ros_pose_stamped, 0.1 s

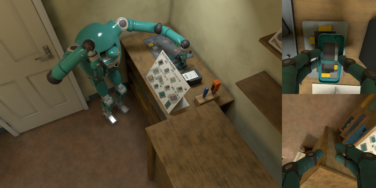R 391 -256 1236, 26 2 -97, -23 97 -4, 22, tips 0 -20 145, 12 19 146, -12 19 147. L 533 455 886, -1 0 -100, 93 -37 -1, 33, tips 0 26 146, 12 -24 147, -12 -24 147. Base. Camera 1195 -707 2275, -42 40 -82, 73 69 -3
right_pose: {position: {x: 0.3912, y: -0.2556, z: 1.2359}, orientation: {x: -0.119, y: 0.984, z: -0.005, w: 0.132}}
right_gripper: {position: 0.0220}
right_thumb: {thumb_x: 0.0000, thumb_y: -0.0200, thumb_z: 0.1454}
right_index: {index_x: 0.0115, index_y: 0.0193, index_z: 0.1461}
right_middle: {middle_x: -0.0115, middle_y: 0.0190, middle_z: 0.1465}
left_pose: {position: {x: 0.5327, y: 0.4552, z: 0.8857}, orientation: {x: -0.829, y: -0.559, z: 0.001, w: 0.003}}
left_gripper: {position: 0.0328}
left_thumb: {thumb_x: 0.0000, thumb_y: 0.0262, thumb_z: 0.1458}
left_index: {index_x: 0.0115, index_y: -0.0238, index_z: 0.1468}
left_middle: {middle_x: -0.0115, middle_y: -0.0236, middle_z: 0.1469}
base: {forward: 0.0000, left: 0.0000, turn_left: 0.000}

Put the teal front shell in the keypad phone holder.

right_pose: {position: {x: 0.3914, y: -0.2558, z: 1.2357}, orientation: {x: -0.119, y: 0.984, z: -0.005, w: 0.131}}
right_gripper: {position: 0.0222}
right_thumb: {thumb_x: 0.0000, thumb_y: -0.0196, thumb_z: 0.1455}
right_index: {index_x: 0.0115, index_y: 0.0187, index_z: 0.1463}
right_middle: {middle_x: -0.0115, middle_y: 0.0192, middle_z: 0.1466}
left_pose: {position: {x: 0.5305, y: 0.4556, z: 0.8827}, orientation: {x: -0.829, y: -0.560, z: 0.001, w: 0.003}}
left_gripper: {position: 0.0180}
left_thumb: {thumb_x: 0.0000, thumb_y: 0.0213, thumb_z: 0.1445}
left_index: {index_x: 0.0115, index_y: -0.0202, index_z: 0.1458}
left_middle: {middle_x: -0.0115, middle_y: -0.0198, middle_z: 0.1459}
base: {forward: 0.0001, left: -0.0002, turn_left: 0.000}
